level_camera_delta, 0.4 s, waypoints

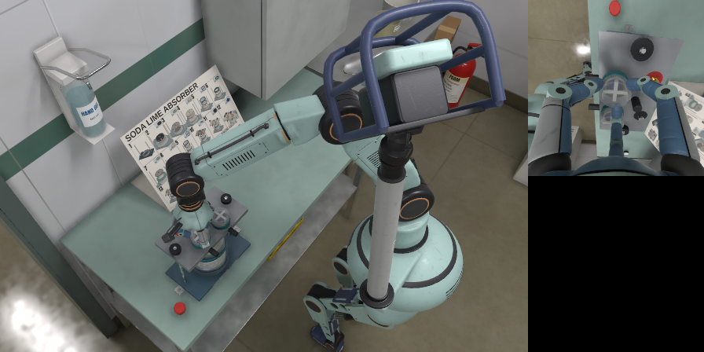R -165 1034 579, 0 100 -1, -45 1 89, 40, tips 0 -28 145, 22 12 145, -26 17 145. Base. Camera 1283, 0 80 60, 100 0 0

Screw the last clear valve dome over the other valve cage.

R501499503500601500486t500533483i462481472m535475475 B500500500
